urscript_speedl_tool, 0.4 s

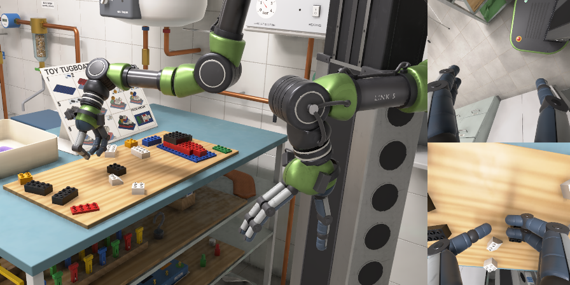R -324 464 1179, 1 100 1, 37 -1 93, 21, tips 0 -20 129, 12 18 130, -12 18 131. L 142 389 663, -27 96 -8, 92 28 27, 126, tips 0 75 145, 12 -74 147, -12 -74 147. Base. Camera 529, 2 32 95, 100 -5 0

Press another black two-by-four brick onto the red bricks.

speedl(in_tool([0.087, -0.234, 0.007, 0.00, 0.00, -0.05]), a=5) # right
rq_move(213) # right
set_thumb([0.000, 0.000, 0.000]) # right
set_index([0.000, 0.000, 0.000]) # right
set_middle([0.000, 0.000, 0.000]) # right
speedl(in_tool([0.000, -0.001, 0.000, 0.00, 0.00, 0.00]), a=5) # left
rq_move(0) # left
set_thumb([0.000, 0.000, 0.000]) # left
set_index([0.000, 0.000, 0.000]) # left
set_middle([0.000, 0.000, 0.000]) # left
set_base([0.000, 0.000, 0.000])
